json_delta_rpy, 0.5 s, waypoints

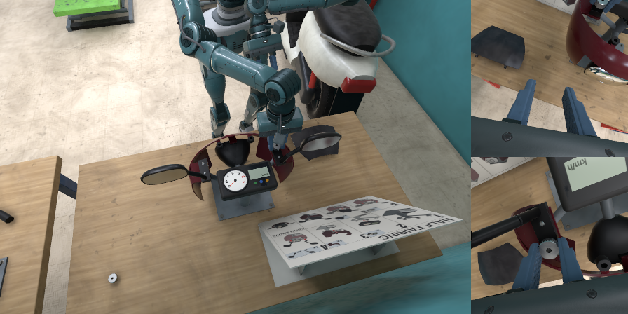R 644 -172 221, 13 4 -99, -33 -94 -8, 23. L 428 -82 257, 64 -3 -77, -5 -100 0, 36. Base. Camera 904 -435 786, -43 21 -88, 43 90 1

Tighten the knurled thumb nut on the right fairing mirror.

{"right": {"position": {"x": 2.0, "y": 1.5, "z": 1.1}, "rotation": {"roll": 5.2, "pitch": 6.9, "yaw": -61.9}, "grip": 0.18}, "left": {"position": {"x": -0.2, "y": -0.1, "z": 0.4}}, "base": {"forward": -0.1, "left": 0.1, "turn_left": 0.0}}
